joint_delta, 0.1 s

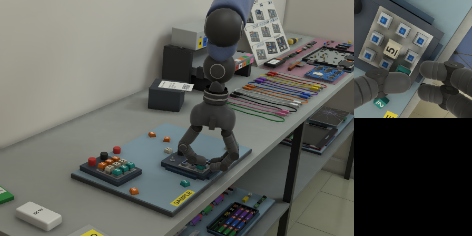R joints 103 5 -116 117 -63 0 -5, 548 122 44, 2 1 -100, -91 -41 -2, 9, tips 0 -14 154, 15 17 160, -15 17 160. Torso joints 684. Base. Camera 38 1236 654, 44 -82 -37, -86 -50 7

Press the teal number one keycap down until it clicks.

R506499514493489527528514t500487511i500502500m500502500 B500500500
